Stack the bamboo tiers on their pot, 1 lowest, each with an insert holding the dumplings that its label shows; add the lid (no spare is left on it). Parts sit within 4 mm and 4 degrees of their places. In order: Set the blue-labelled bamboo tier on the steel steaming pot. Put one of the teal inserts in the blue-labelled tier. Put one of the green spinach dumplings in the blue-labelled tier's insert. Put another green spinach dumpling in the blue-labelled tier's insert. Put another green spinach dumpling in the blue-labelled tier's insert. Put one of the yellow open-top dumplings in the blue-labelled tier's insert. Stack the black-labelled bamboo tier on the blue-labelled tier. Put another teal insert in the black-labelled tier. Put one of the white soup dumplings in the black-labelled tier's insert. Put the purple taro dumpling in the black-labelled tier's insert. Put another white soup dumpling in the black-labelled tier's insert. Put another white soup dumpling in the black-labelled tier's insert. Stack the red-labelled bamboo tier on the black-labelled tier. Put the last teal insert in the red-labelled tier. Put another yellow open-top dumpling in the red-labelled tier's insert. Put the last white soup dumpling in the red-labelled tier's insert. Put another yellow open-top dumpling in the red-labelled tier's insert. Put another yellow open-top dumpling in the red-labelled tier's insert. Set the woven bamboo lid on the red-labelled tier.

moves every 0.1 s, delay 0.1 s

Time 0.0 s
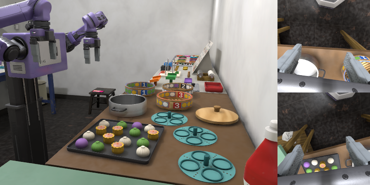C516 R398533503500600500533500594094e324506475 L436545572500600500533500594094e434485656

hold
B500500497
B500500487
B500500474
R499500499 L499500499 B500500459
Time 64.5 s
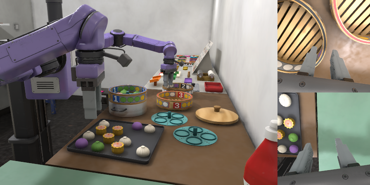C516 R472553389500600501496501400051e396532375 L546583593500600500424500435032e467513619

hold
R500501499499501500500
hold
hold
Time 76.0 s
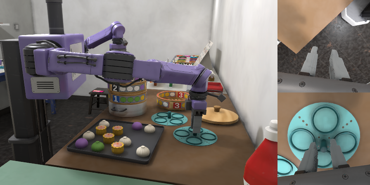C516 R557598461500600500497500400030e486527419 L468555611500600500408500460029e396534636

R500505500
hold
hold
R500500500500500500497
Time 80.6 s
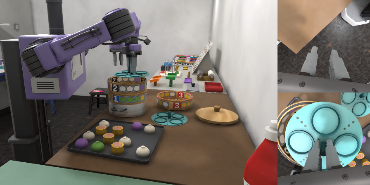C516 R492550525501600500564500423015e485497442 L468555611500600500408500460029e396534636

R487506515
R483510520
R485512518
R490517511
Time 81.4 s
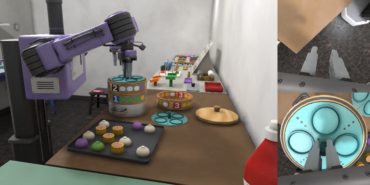C516 R487559532501600500564500423015e486500448 L468555611500600500408500460029e396534636

R500525500
R499517500
R499510500
R500505499
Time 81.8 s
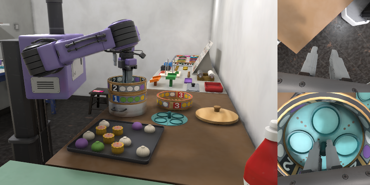C516 R487568532500600500563500423015e488505449 L468555611500600500408500460029e396534636

R500502499500500500514
hold
R500501500
hold
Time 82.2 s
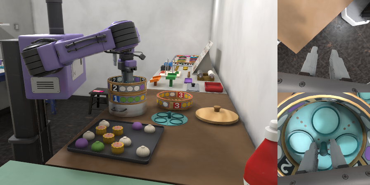C516 R486570532500600500564500423029e488506449 L468555611500600500408500460029e396534636

R500499500
R500494500
R500486500
R501471499e496487498
R501458496500501500525e493479494
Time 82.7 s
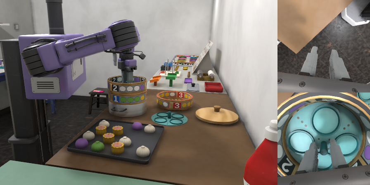C516 R487568532500600500564500423029e487505449 L468555611500600500408500460029e396534636

R503450487500503500500e491474486
R505450476500505500500e489472476
R508460461500509500500e489477463
R510473449500511500500e489485452
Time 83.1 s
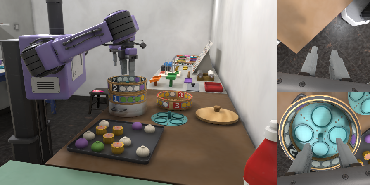C516 R487553529501600500561500421054e485497445 L468555611500600500408500460029e396534636

R513489441500514501500e489494445
R514502437499514501500e489502442
R514514437499515501500e488509443
R513523439499514500500e487516446
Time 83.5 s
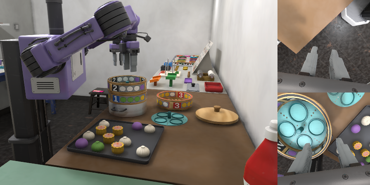C516 R491546511500600501549501413054e481493427 L468555611500600500408500460029e396534636

R512531442499513500500
R512536445499512500500
R511542450499512501500
R510547455499511500500
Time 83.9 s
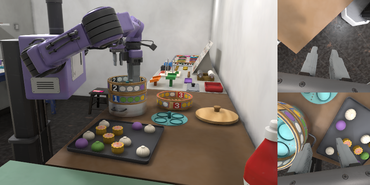C516 R496555491501600501535500406054e476500409 L468555611500600500408500460029e396534636

R507554465500508500500e490533472
R505558474500506500500e494534480
R503558485e500533490
R502554493e503528497
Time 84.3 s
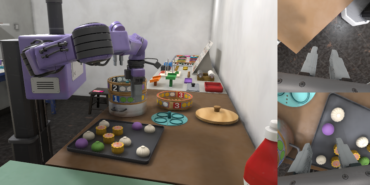C516 R498573477500600501524501403054e472510398 L468555611500600500408500460029e396534636

R500542499e505523502
R500529501
R500515500
hold
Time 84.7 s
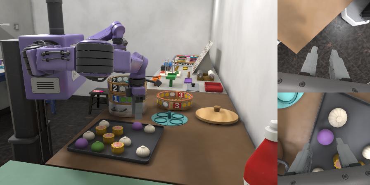C516 R499589476500600500523500403054e473518397 L468555611500600500408500460029e396534636

hold
hold
hold
R500506499499507500500
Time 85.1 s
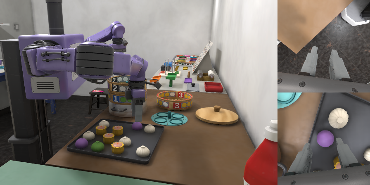C516 R499590475500600500523500403054e473519397 L468555611500600500408500460029e396534636

R501511497499513500500
R501514497500513500500
R501513498
R500515499
